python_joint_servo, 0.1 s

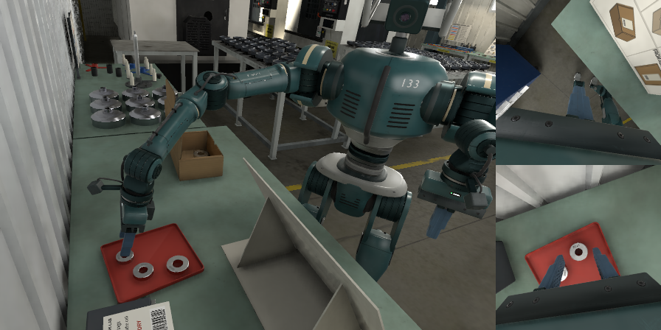R joints 84 37 -108 48 88 -60 55, 633 -405 908, 21 -16 -96, -63 -77 -1, 54. L joints 102 58 -99 129 95 -86 71, 349 202 1050, 1 -1 -100, 0 -100 1, 0. Torso joints 465. Base. Camera 992 82 1454, -78 -39 -49, -50 86 9
right.servo_j([1.460, 0.650, -1.886, 0.845, 1.537, -1.055, 0.958])
right.gripper.move(0.054)
left.servo_j([1.780, 1.004, -1.736, 2.250, 1.660, -1.499, 1.234])
left.gripper.move(0.000)
torso.move(0.465)
base.move(0.000, 0.000, 0.000)

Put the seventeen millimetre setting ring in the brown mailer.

right.servo_j([1.400, 0.615, -1.871, 0.776, 1.537, -1.015, 0.935])
left.servo_j([1.781, 1.005, -1.736, 2.252, 1.659, -1.500, 1.235])
